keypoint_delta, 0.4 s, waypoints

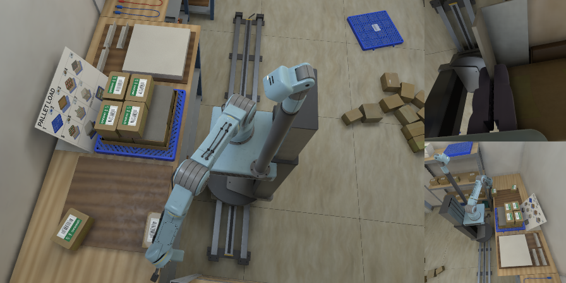R -186 1353 60, 0 100 2, -99 -1 11, 2. Base. Camera 1391, 0 92 39, 100 0 0

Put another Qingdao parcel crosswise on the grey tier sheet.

R514480498473501503482498502 B500500500
